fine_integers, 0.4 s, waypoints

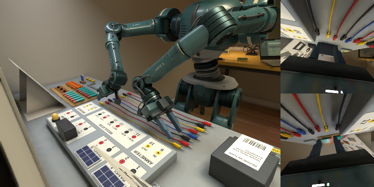R 472 -336 53, 6 -78 -62, 100 9 -1, 40. L 473 140 56, 5 76 -65, -100 7 0, 40. Base. Camera 849 413 397, -60 -70 -39, -73 68 -7
47222,-33645,5343,16007,17500,-7767,3969,47308,13978,5629,-16407,17537,7623,4019,0,0,0

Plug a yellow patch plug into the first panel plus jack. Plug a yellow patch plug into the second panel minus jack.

47635,-34621,1567,16904,16889,-8096,1969,47712,15007,1529,-16343,17537,7545,2019,-23,16,0
